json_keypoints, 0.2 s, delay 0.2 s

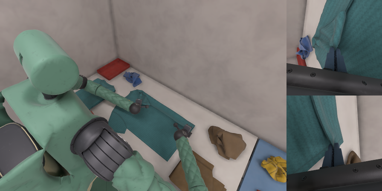R 728 -313 34, 82 0 -57, 57 0 82, 3. L 664 153 42, 70 37 -61, -56 -26 -79, 3. Base. Camera -3 -470 1124, 51 45 -73, 66 -75 0
{"right": {"points": [629.4, -313.1, 102.7, 721.4, -313.1, 24.8, 734.3, -313.2, 43.2]}, "left": {"points": [580.4, 108.6, 114.9, 657.8, 150.3, 32.5, 670.6, 156.1, 50.7]}, "base": [0.0, 0.0, 0.000]}

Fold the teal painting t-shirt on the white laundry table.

{"right": {"points": [628.4, -312.7, 103.8, 721.2, -312.8, 27.0, 732.6, -312.8, 43.4]}, "left": {"points": [556.9, 111.0, 111.3, 641.3, 152.6, 36.1, 651.4, 157.1, 52.7]}, "base": [0.1, -0.2, 0.000]}
